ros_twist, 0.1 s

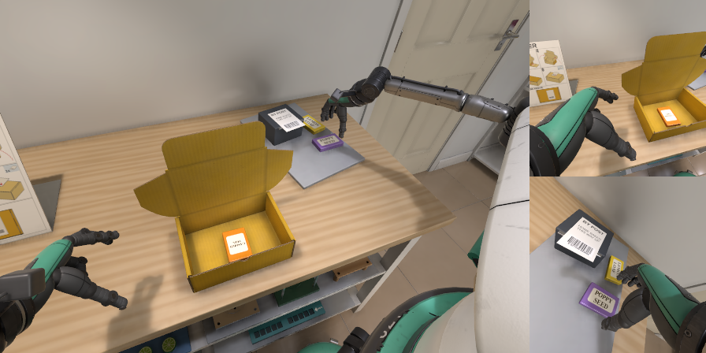R 555 -492 92, -1 0 -100, 95 -30 -1, 84, tips 15 -3 125, 21 96 125, 4 96 126, -13 96 122, -27 97 106. L 455 219 187, -7 -57 -82, -97 24 -8, 96, tips 15 12 123, 24 -106 124, 6 -107 125, -10 -40 66, -21 -39 60. Base. Camera 152 179 614, 51 -48 -72, -66 -75 3

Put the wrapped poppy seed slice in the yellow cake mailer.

right_twist: {linear: {x: -0.001, y: 0.001, z: -0.122}, angular: {x: 0.00, y: 0.00, z: 0.00}}
right_gripper: {position: 0.084}
right_thumb: {thumb_x: 0.000, thumb_y: 0.000, thumb_z: 0.000}
right_index: {index_x: 0.000, index_y: 0.000, index_z: 0.000}
right_middle: {middle_x: 0.000, middle_y: 0.000, middle_z: 0.000}
right_ring: {ring_x: 0.000, ring_y: 0.000, ring_z: 0.000}
right_little: {little_x: 0.000, little_y: 0.000, little_z: 0.000}
left_twist: {linear: {x: 0.000, y: 0.000, z: 0.000}, angular: {x: 0.00, y: 0.00, z: 0.00}}
left_gripper: {position: 0.096}
left_thumb: {thumb_x: 0.000, thumb_y: 0.000, thumb_z: 0.000}
left_index: {index_x: 0.000, index_y: 0.000, index_z: 0.000}
left_middle: {middle_x: 0.000, middle_y: 0.000, middle_z: 0.000}
left_ring: {ring_x: 0.000, ring_y: 0.000, ring_z: 0.000}
left_little: {little_x: 0.000, little_y: 0.000, little_z: 0.000}
cmd_vel: {linear: {x: 0.000, y: 0.000}, angular: {z: 0.00}}
